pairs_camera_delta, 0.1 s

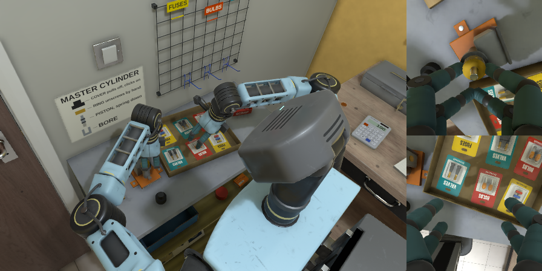R 3 -4 1019, -29 45 84, 66 -55 52, 78, tips 18 -47 131, 19 47 131, -19 47 131, -19 -47 131. L -175 91 1012, -8 64 76, -16 -76 63, 21, tips 18 19 130, 19 -19 131, -19 -5 126, -19 5 126. Base. Camera 933, 8 -64 -76

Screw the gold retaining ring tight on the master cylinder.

R: position x=+0 y=+0 z=+0 grip=-1 thumb thumb_x=+0 thumb_y=+0 thumb_z=+0 index index_x=+0 index_y=+0 index_z=+0 middle middle_x=+0 middle_y=+0 middle_z=+0 ring ring_x=+0 ring_y=+0 ring_z=+0 | L: position x=+0 y=+3 z=-4 rotation rx=-1.2 ry=+9.0 rz=+10.7 grip=-15 thumb thumb_x=+0 thumb_y=-28 thumb_z=-15 index index_x=+0 index_y=+43 index_z=-29 middle middle_x=+0 middle_y=+27 middle_z=-21 ring ring_x=+0 ring_y=-27 ring_z=-21 | base forward=+0 left=+0 turn_left=+0.0
